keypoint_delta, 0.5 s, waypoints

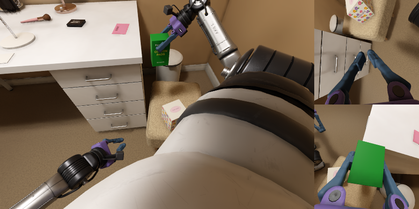R 8 325 583, -71 69 -11, -15 0 99, 57. L -153 568 226, 36 66 65, 41 51 -75, 7. Camera 1108, 0 79 61, 100 0 0

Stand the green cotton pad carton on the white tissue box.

R567640408526500470495501452 L500500500502502497498498503
